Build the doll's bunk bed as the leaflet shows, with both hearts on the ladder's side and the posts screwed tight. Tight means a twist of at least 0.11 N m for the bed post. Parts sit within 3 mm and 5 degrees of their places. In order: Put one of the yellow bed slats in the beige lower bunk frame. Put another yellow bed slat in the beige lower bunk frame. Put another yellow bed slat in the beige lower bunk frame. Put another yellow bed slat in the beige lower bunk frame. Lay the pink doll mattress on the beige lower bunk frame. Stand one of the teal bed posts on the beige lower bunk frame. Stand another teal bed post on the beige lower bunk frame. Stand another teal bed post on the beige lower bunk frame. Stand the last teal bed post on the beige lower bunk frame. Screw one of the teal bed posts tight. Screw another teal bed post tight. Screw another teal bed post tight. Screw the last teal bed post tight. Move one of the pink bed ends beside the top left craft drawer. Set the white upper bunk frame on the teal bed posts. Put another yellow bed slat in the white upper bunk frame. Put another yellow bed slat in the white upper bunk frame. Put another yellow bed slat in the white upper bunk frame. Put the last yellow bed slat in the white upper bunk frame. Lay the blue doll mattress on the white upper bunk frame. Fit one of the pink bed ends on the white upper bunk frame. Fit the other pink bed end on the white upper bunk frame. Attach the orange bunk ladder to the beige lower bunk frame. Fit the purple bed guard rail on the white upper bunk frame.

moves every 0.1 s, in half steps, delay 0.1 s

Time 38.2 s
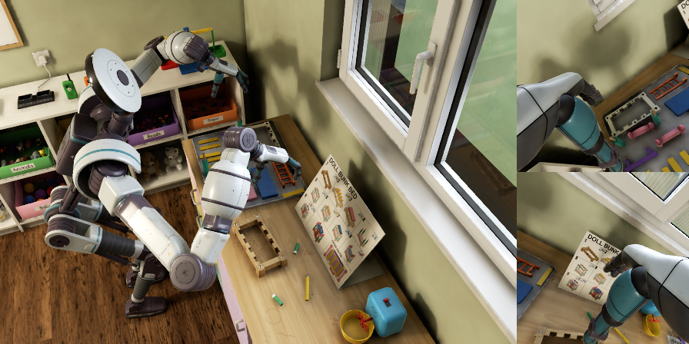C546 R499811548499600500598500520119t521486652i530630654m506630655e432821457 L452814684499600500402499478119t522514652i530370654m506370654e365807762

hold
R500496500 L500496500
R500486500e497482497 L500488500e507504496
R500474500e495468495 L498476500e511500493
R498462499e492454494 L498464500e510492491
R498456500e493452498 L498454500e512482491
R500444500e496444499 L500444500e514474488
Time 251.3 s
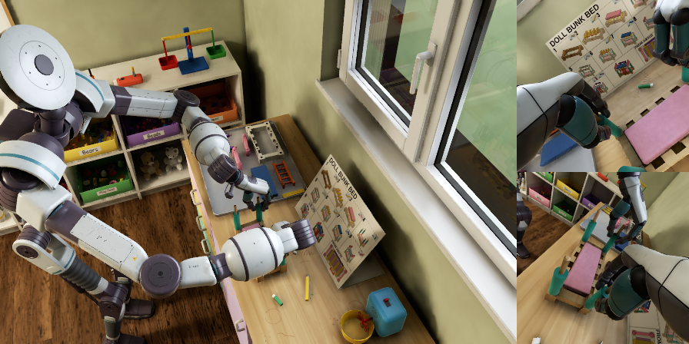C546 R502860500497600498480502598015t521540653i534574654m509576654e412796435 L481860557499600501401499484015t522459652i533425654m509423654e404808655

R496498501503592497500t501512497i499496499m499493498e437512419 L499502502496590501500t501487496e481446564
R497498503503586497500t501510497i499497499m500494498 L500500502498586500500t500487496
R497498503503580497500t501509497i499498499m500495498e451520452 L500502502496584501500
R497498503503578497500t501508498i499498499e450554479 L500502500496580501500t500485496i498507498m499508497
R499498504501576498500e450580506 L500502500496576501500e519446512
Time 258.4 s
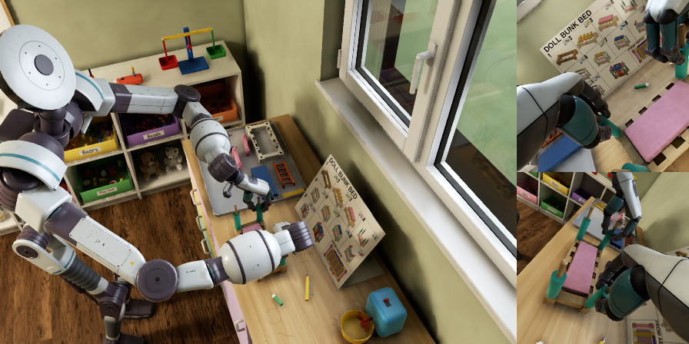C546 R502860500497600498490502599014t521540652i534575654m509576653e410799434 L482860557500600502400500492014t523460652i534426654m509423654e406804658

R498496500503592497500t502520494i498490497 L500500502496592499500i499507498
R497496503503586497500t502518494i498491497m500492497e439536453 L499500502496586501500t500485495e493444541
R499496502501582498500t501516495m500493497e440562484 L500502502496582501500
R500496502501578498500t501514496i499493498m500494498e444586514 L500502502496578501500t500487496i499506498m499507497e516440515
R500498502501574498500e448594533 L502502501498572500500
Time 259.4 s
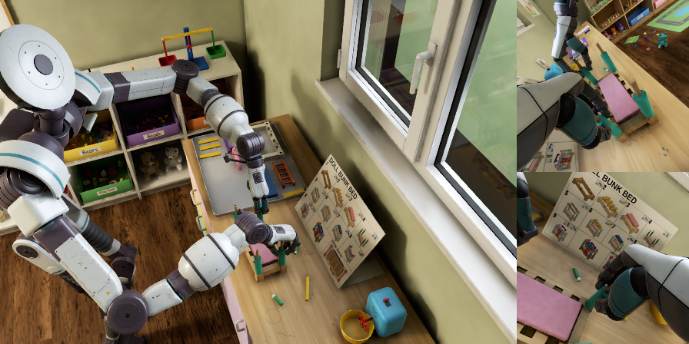C546 R501861500498600501595502530015t521539653i534575654m509576654e386824427 L482860557501600500473500596014t522460652i534426654m508423654e408783668

R500496502498586500500 L502502500500586502500t500482494i498509497m500510496
R500496502498594500500t501511497e522532581 L503502497500594502500t500483495e555508421
R502498501496596501500i499494498 L503502497502596501500t500484495i499508497m500509496
R502498501496588499500t501513496 L501502498502588501500m500509497
R502496501496570501500i498493498 L501502498502570501500t499485496i499507498m500508497
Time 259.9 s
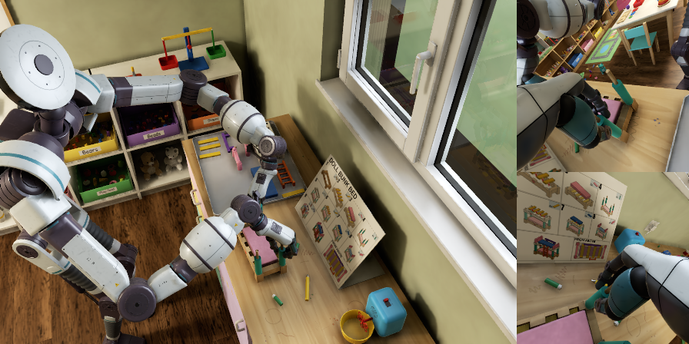C546 R501861500498600502591502458015t521539653i534575654m509576654e388833444 L482860557501600498545501589014t522460652i533426654m508424654e418786653

R500496502496548501500 L500502498502548501500
R500494502496524501500m500494498 L500502498502524501500t499486496e518492471
Li499506498
Lt499487496m500507497
R500498500 Lt499488497i499505499
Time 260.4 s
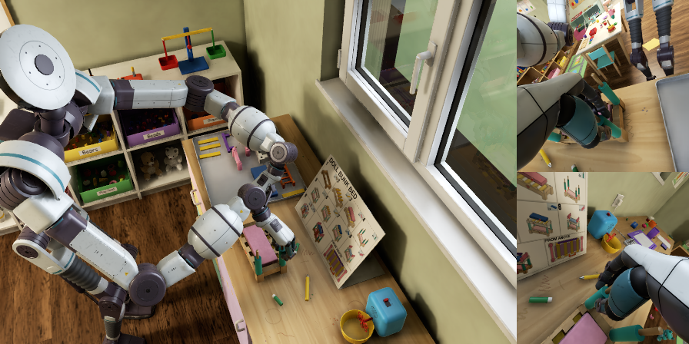C546 R502861501499600500570501428015t520540652i533575654m509576654e392834456 L482860557500600499573501568014t522460653i534427654m509424654e424786643

Rt502510497i499495498m500495498 Lt499491497i499504499m500505498
Rt501504499i500498499m500498499 Lt500496499i500501499m500502499
R500496500t500499500i500501500m500501500 L500500498t500500499i500500499m499500500
Lt500501500i500499500m500499500
Ri500501500m500501500 Li500499500m500499500
Rt500499500i500501500m500501500 Li500499500m500499500
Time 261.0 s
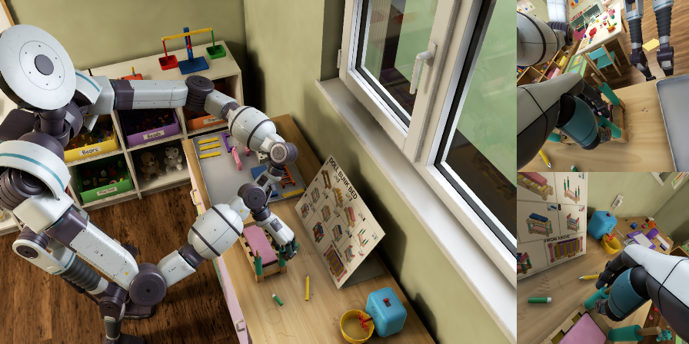C546 R502860501499600500570501428019t520538653i533577654m509578654e392834456 L482860557499600499573501568018t522462652i534425654m508422654e425786642

Rt500497500i500502500m500502500 Lt500502500i500497500m500497500
Rt500493500i500507500m500507500 Lt500507500i500491500m500493500
Ri500508500m500508499 Lt500509500i500491500
Rt501495500m500505500 Lt500506501i500493501
Lt500502501
hold
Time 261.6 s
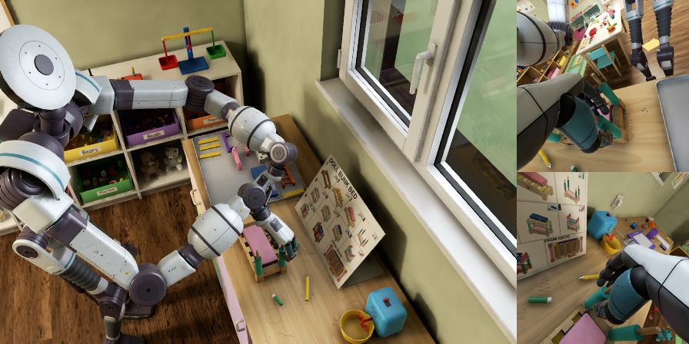C546 R502860501499600500570501428033t520531653i534585654m509586654e392834456 L482860557499600499573501568034t522470653i534416654m509415654e425786642

Lt500499500
hold
R500500500500498500500 L500500502500498500500
R500500500500482500500e494494475 L501500504500482500500
R500500500500460500500 L500502502500460500500
R500498498502432500500 L499500502500432500500
R498500499502410500500e469482405 L498502500500410500500e449502586
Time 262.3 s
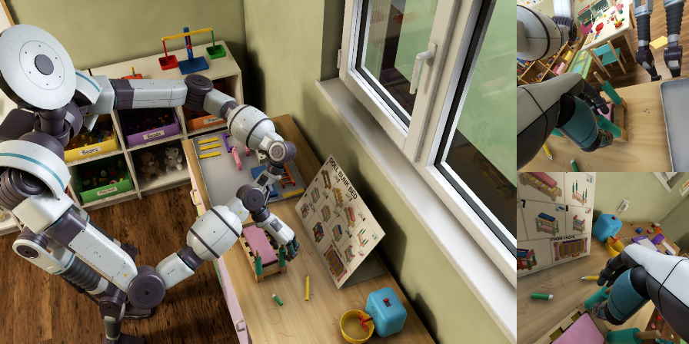C546 R502860501498600499578501437035t521530653i534586654m509586654e391833452 L483860557499600499565501576034t522470653i534415655m509415654e423786646

R497500497502402500500 L499498502498402499500
R499498496504404499500 L498498500498404499500
R501498498504412499500 L496500501496412499500e453484569
R501498498504422499500 L498500500496422499500
R501500498504428499500 L498498500498430499500
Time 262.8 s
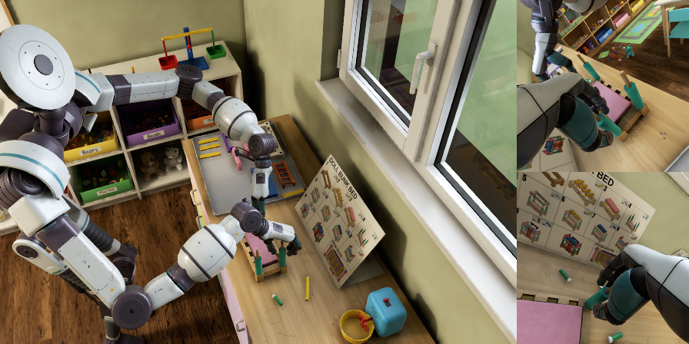C546 R501860500498600498599502510035t521530653i534586654m509586654e386827431 L482860557499600501493499600034t522470653i534415655m509415654e411784664

R501502498504432501500 L498500500498432499500e473504531
R503500497504432501500 L498500499498432499500
R502498500504434501500 L498502500500432498500
R502498500502432500500 L500498498500432498500
R501502498502428501500e538458503 L500498498500428500500
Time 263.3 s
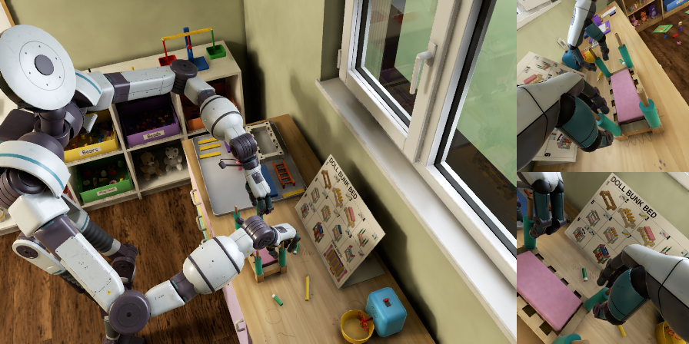C546 R502860500498600499577502564035t521530653i534586654m509586654e389819424 L482860557500600500438500578034t522470653i534415655m509415654e405785671

R501502498502424501500 L500500498500424500500
R505500497502416501500 L501500498501416498500
R502502501500406502500 L500502498501406498500e511556454
R505500503500400502500 L500500498502400500500
R503500503500396502500 L502498500502396500500
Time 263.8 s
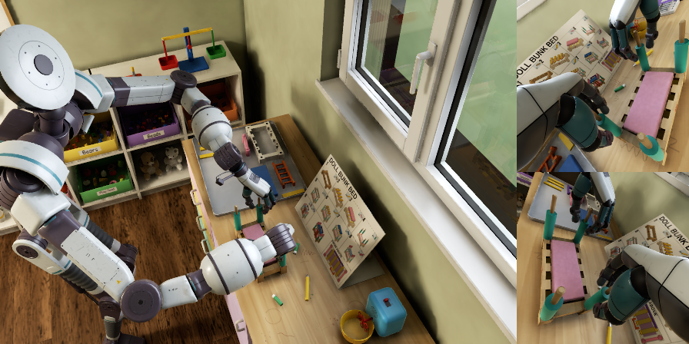C546 R502861500499600500518501598035t521530653i534586654m509586654e401810430 L481860557499600499402499522034t522470653i534415655m509415654e404796666

R502502501499394502500e588432598 L502500500504394501500e536556403
R502500501499392502500 L501502498504392501500
R504496501497404503500 L501500498504404501500e534544395
R501498504497424503500 L497504497504424501500
R499498502496450501500 L500498500506450501500
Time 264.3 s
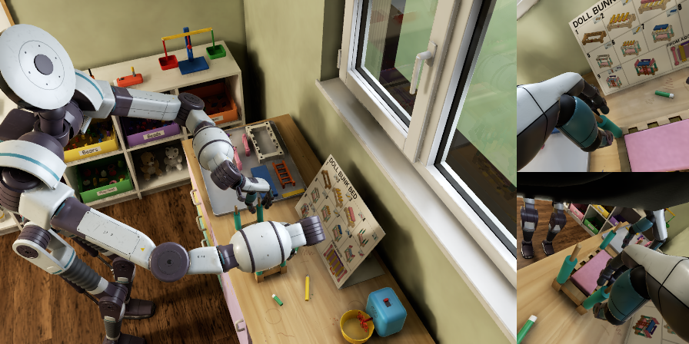C546 R502861500499600501436499577035t521530653i534586654m509586654e420796453 L482860557499600498421498438034t522470653i534415655m509415654e411809644

R498496500498476500500 L498498499504476501500
hold
hold
L500502500502500500500
hold
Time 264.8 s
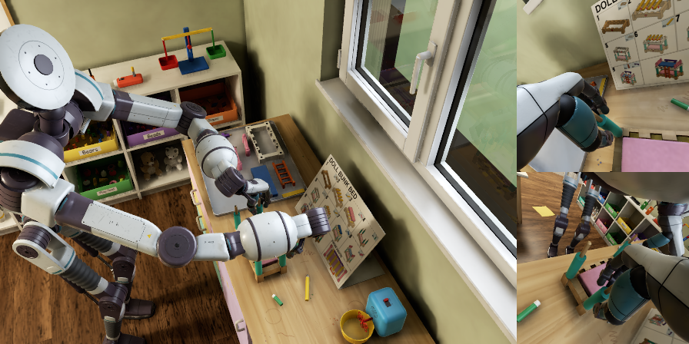C546 R502860500498600500420499561035t521530653i534586654m509586654e423792460 L482860556500600500437499422034t522470653i534415655m509415654e413813637

Rt500501500m500499500 Lt500498500i500502500m500501500
R500500498t500504500i500496500m500495500 L501500498t500495500i500506500m500504500
R500500498498498500500t500508500i500493500m500492500 L503500497t500495500m500508500
Rt500509500i500490500m500495500 L503500497t500495500i500506500m500504500
R502500500t500503500i500496500m500495500 Lt500496500i500505500m500504500
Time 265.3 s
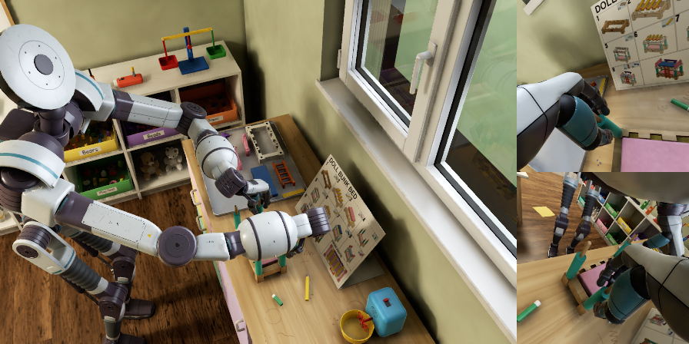C546 R502860500498600499420499560027t521534653i534583654m509581654e423792461 L482860556500600500437500422026t522466653i534420655m509418654e413813636

Rt500497500i500496500 Lt500496500m500503500
R500500500t501506498i499498499m500496498 Lt500497499i499502499m500501500
Rt502518494i499493497m500492496 Lt500489497i499505498m500504498
R500500500500504500500t503529490i498488495m499488494 L500500500500502500500t501485495i499507497m500506497
R500500500500520500500t503529489i498486495m499487494 L500500500500518500500t501484495i499507498m500507497
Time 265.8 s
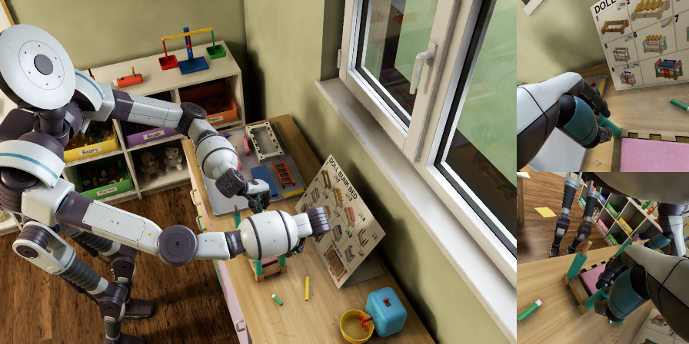C546 R502860500498600499420499560016t522539652i533576654m509576653e424792461 L482860556500600500437500422018t522462653i534425654m509423654e413813636

R500498500500538500500t503530489i498485495m499486494 L499498502500538500500t502483494i498508497m500507497e496476542
R498498499500564500500e463534425 L499498502500564500500t502482494i498509497m500508497
R498498499501584498500t503529489 L499498502500582498500t501481494i498510497m500509497
R497500497501594498500t503526491i497487496m500487495 L498498500498594499500
R498498499502596500500t503523492i497488496m500489495 L498498500498596499500e467448594
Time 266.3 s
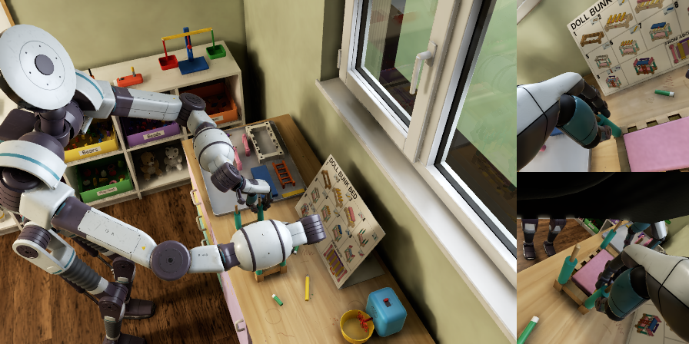C546 R502860500497600498450501586013t521541652i534576654m508575653e417798448 L482860556500600501412500452014t523459652i534426654m509424653e411807647

R498498499502596500500t503520493i498490497m500490496 L499498502498598500500
R498498500503596497500t502517495i499492498m500492497e423538412 L499498502498596500500t501484495i499509497
R496498499503594497500t502515495m500493497 L498500500496594501500t501485495i499508497m500508497
R496496501503592497500t501513496i498493498m500494498e432536442 L498500500496592501500t500486496i499507498m500507497
R499498502501586498500t501512497i498494498e435560479 L500500502496588501500t500487496
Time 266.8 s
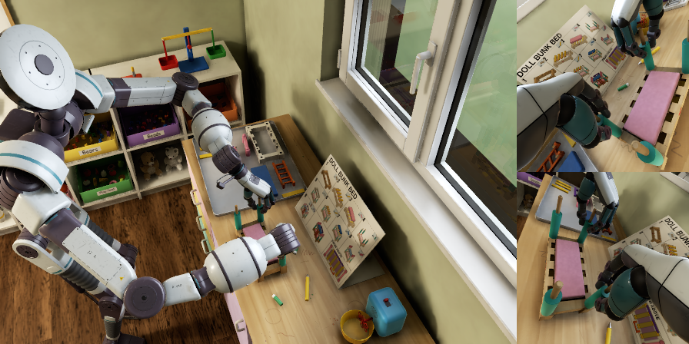C546 R502861499497600499528502596014t521540652i534576654m509575654e400808427 L482860557500600502405499531014t522460652i534426654m509424654e405794666

R499496502501578498500e439582513 L500500502496580501500
R500498500501574498500t502512497m500495498e446584532 L500502502496574501500i498506498e518442508
R500498500500570498500 L502500500496568501500m499506498
R500496500500566498500t502511497i499495498 L502500500498564500500
R500496500498564499500 L502502500499564502500
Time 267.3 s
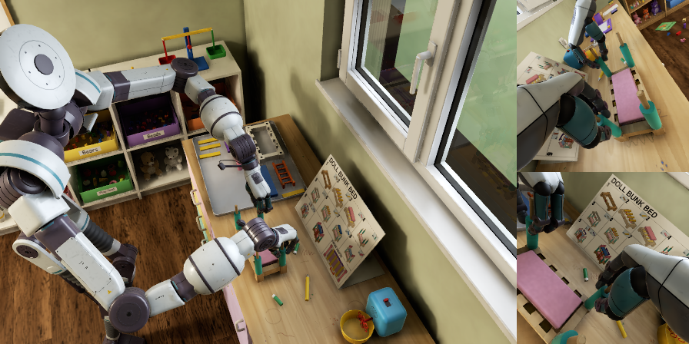C546 R502861500497600501582502557015t521540653i533576654m509575654e387824428 L482860557501600501446500584015t522460652i534426654m509424654e407781670

R500498502498568499500 L502500500499568502500
R500498502498570499500i499494498 L502500500499570502500
R500498502498576499500t502512496 L501502498498578500500
R500496502498586499500 L501502498500586500500
R500498502498594500500 L501502498500594502500
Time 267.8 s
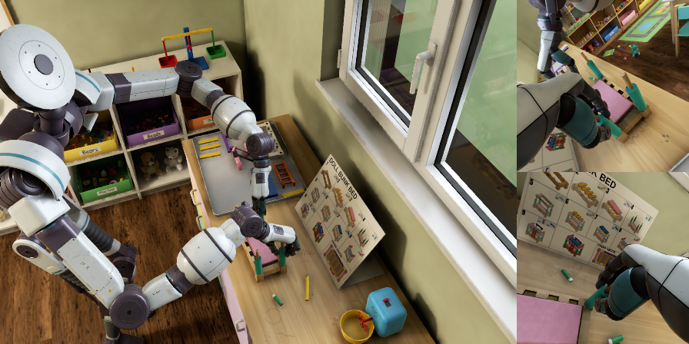C546 R501861500498600502600502502015t522540653i534576654m509575654e384832437 L483860557501600499502501600015t522460652i533426654m508424654e412783663

R500498502496596501500t501514496i499493498m500494498e529522596 L501502498502596501500
R502498501496584501500t502515496 L501502496502586501500
R502498501496568501500t502516495i499492497m499493497 L499502496502568501500
R500496502496542501500t502517495i498491498m499492497 L499500496502542501500
R500494502496520501500t502516495 L498500499502520501500
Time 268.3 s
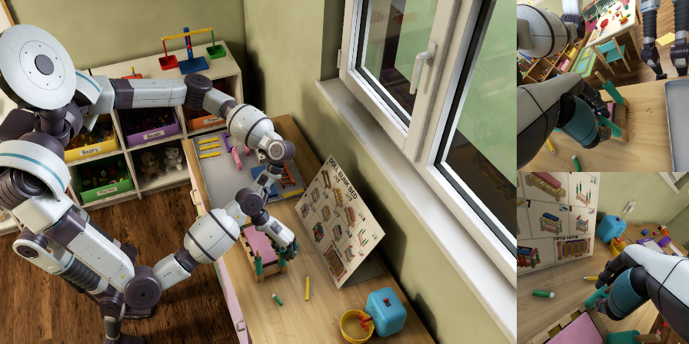C546 R502861500499600502576502435015t521540652i534576654m509575654e388838457 L483860557500600498568501573014t522460652i533426654m508424654e423786645

Ri498492498
Rt502515496
Rt502514496i499493498m500494498
Rt501509498i499495499m500496499 Lt500490497i499505498m500505498
Rt500503499i500499499m500499499 Lt500497500i500501500m500501500
Rt500500499i500501500m500500499 Lt500501500i500499500m500499500
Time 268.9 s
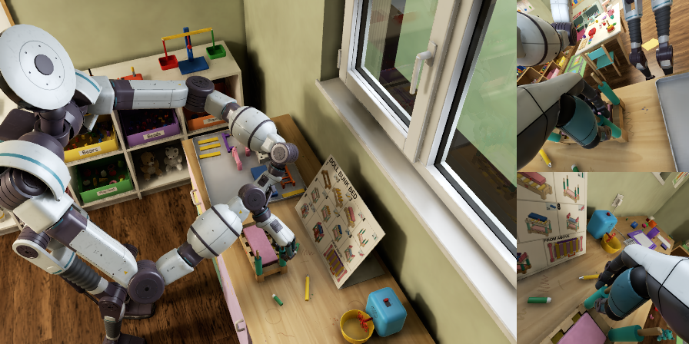C546 R502861500499600500570501428016t521539653i534576654m508575654e390838461 L483860557500600499574501567015t522461653i533426654m508424654e425786642

Rt500500499m500501500
Rt500499500i500501500m500501500 Li500499500m500499500
R498498500i500501500m500501500 Lt500500499i500498500m500499500
Rt500497501i500503500m500503500 Lt500502500i500496500m500496500
Rt500493500i499508500m500509500 Lt500507500i500491500m500492500
R500500500i499509500m500509500 Lt500508500m501493500
Ri500505500m500506500 Lt500506501i500494501
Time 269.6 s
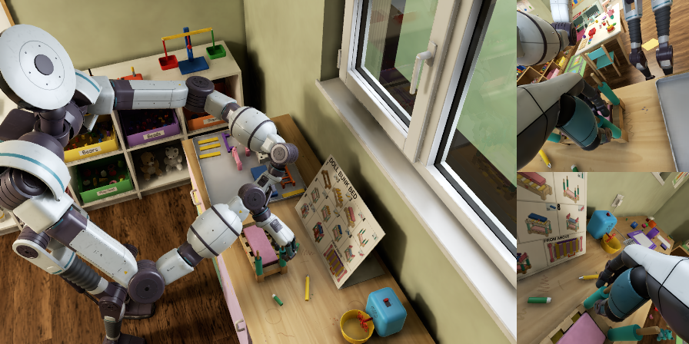C546 R502860500499600500570501428025t521535653i534581655m508580654e390838461 L483860557500600499574501567025t522465653i534421654m508419654e425786642

Rt501498500 Lt500502501
Rm501500500 Lm500499501
Lt500499500
L500498502
R500500502500496500500 L500500502500494500500
R500500502500478500500 L500500502500478500500e489496523
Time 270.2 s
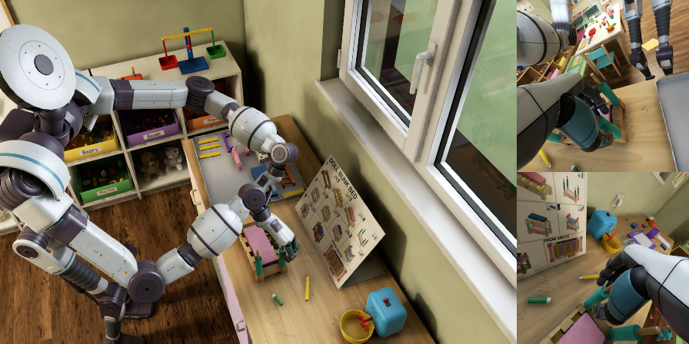C546 R502860500499600500570501428035t521530653i534586655m509586654e390838461 L483860557500600499574501567035t522470653i534415655m509414655e425786642

R500500500500454500500 L500500502500454500500
R499500496500426498500e473490416 L499498502500426500500
R499500496501408498500 L497500503500408500500
R499498496502402500500 L497500503498402500500e444492590
R500498498504404499500 L498498500498404499500
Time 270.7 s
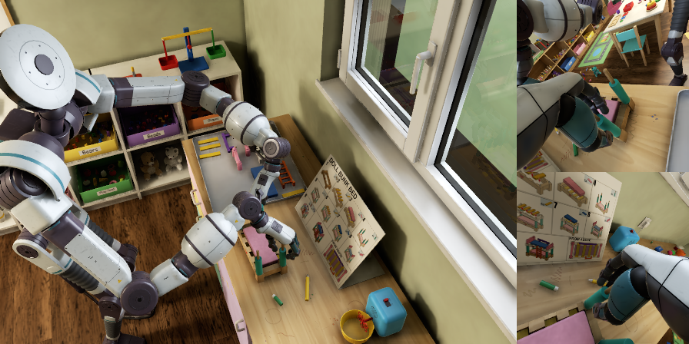C546 R502861500498600499594501466035t522530653i534586655m509586654e386836447 L483861557500600501537500593035t522470653i534415655m509414655e418786654

R501498498504414499500 L498498500496414499500
R500502498504424501500 L498500499496424499500
R501500498504430501500 L498500499498430499500
R501500498504432499500 L498498499498432499500
R501500498504434499500 L498498499498434499500
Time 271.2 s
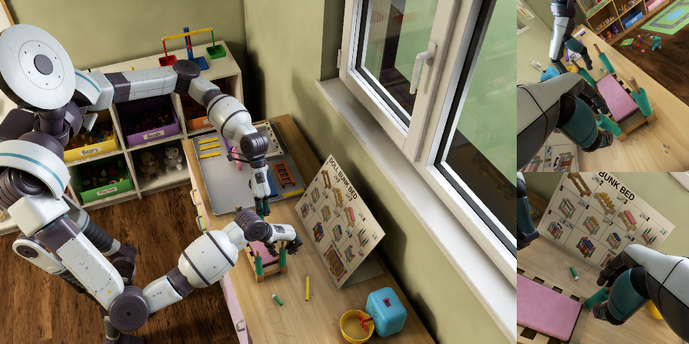C546 R502861500498600499593503536035t522530653i534586655m509586654e385828431 L483860557499600500466499594035t522470653i534415655m509414655e409782668

R501500498502434501500 L498500499500434498500
R502500500502432501500 L498500499500432498500
R504500499502428501500 L500500498500428498500
R504502499502424501500e550458512 L500500500500424498500
R504500499500416502500 L501500498500416500500
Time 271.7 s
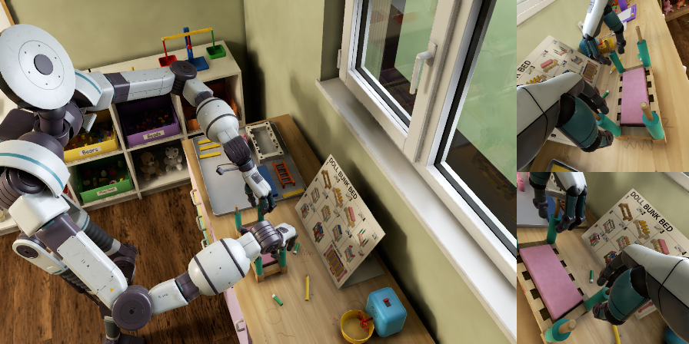C546 R502861500498600499557502582035t522530653i534586655m509586654e391820429 L482860557499600500420500560035t522470653i534415655m509414655e405787670

R502500500500406502500 L501500498502406500500
R502500501500398502500 L501498496502398500500e526558430
R502500501500396502500e587432580 L500500498504394499500
R502500501499394502500 L501500498504392499500
R502498501499394502500 L501500498504392499500e537556390
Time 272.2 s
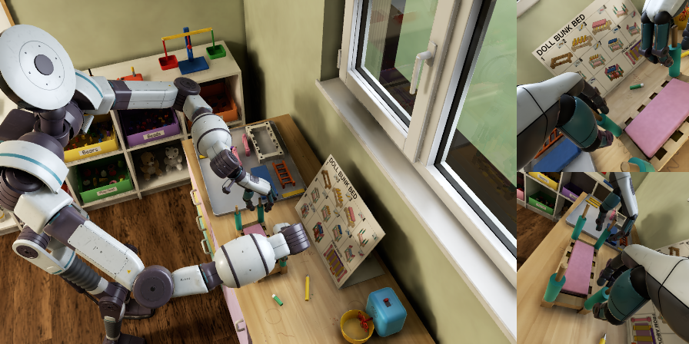C546 R502861500499600500481500598035t522530653i534586655m509586654e408807440 L482860557499600499401499484035t522470653i534415655m509414655e408800658

R500500502499404502500 L500502498504406501500
R502498501497424503500e555442581 L500500498504426501500
R502496501497452503500 L498500499504454501500
R500496500 L498498499504478501500
hold
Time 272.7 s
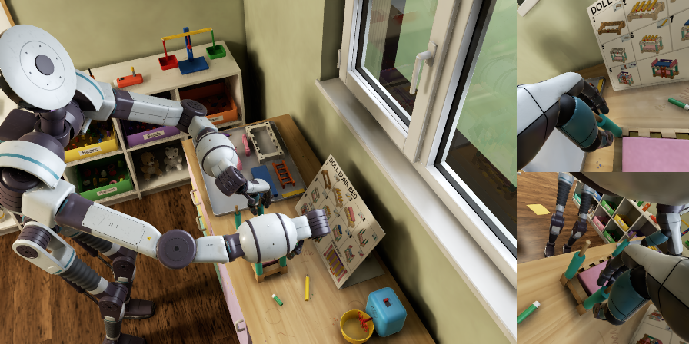C546 R503861500498600500421499562035t522530653i534586655m509586654e423793460 L482861557500600499435499424035t522470653i534415655m509414655e413812638

hold
L500502500502500500500
Ri500498500m500498500 L502500500t500498500i500503500m500503500
Rt500504500i500494500m500495500 L503500497t500495500i500506500m500506500
R500500498500500498500t500508500i500491500m500492500 L505500495t500495500i500506500
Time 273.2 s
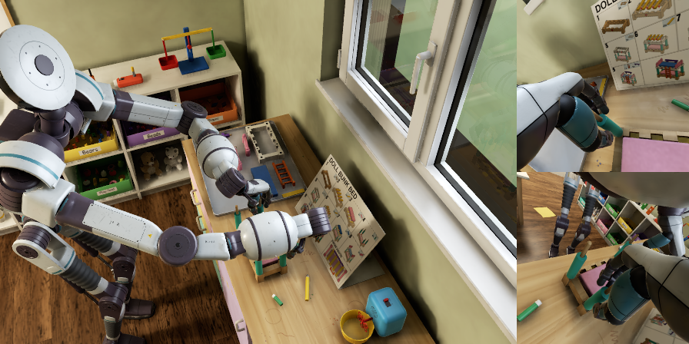C546 R502860500498600499420499560035t522530653i534586655m509586654e424793461 L482860557500600500437500422034t522470653i534415655m509414655e414812636

Rt500509500i500495500m500495500 Lt500495500i500506500m500506500
Rt500503500i500495500m500495500 Lt500496500i500505500m500505500
Rt500498500m500497500 Lt500496500
Rt501506499i499495499m499496499 Lt500499499m500501499
Rt502518495i498491497m499492496 Lt500495498i500503498m500503498
